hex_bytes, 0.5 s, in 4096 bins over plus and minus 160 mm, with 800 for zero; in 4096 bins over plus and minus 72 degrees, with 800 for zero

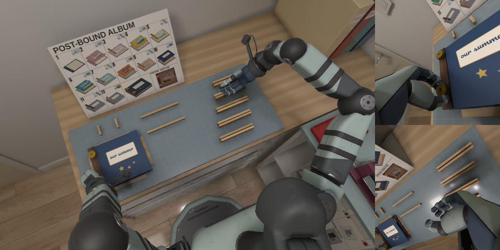R 125 764 441, -87 28 -40, 19 95 26, 17, tips 13 24 104, 17 54 105, 3 54 105, -11 55 102. L -294 894 144, 1 100 -1, 80 -1 -60, 18, tips 13 -25 104, 20 -56 105, 5 -54 105, -9 -34 52. Base. Camera 952, 1 93 37, 100 -1 0

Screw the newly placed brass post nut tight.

8037FD809800800800C8A8008008008008008008008008008008008008087EE7FB802809DDDF7A8067E97EE7FC80C80180280D7FB8007F97E3800800800
